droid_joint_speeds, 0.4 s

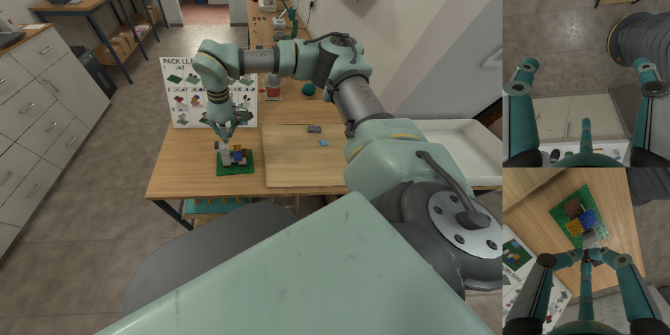R joints 93 32 -92 100 -123 108 114, 502 -140 1010, 0 -1 -100, -15 99 -1, 10, tips 0 -13 146, 11 6 147, -12 6 146. L joints 17 110 1 121 -103 117 -99, 291 450 1166, 0 0 -100, 0 -100 0, 142, tips 0 82 147, 71 -41 147, -71 -41 147. Torso joints 415. Base. Head -27 56. Camera 89 -29 1438, 50 -25 -83, -45 -89 0

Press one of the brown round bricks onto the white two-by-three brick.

[0.00, -0.01, 0.00, -0.01, 0.01, 0.01, 0.00, 1.00, 0.000, 0.000, 0.000, 0.000, 0.000, 0.000, 0.000, 0.000, 0.000, 0.01, 0.00, -0.01, 0.00, 0.00, 0.00, -0.01, 0.00, 0.000, 0.000, 0.000, 0.000, 0.000, 0.000, 0.000, 0.000, 0.000, 0.000, 0.000, 0.000, 0.000, 0.00, 0.00]
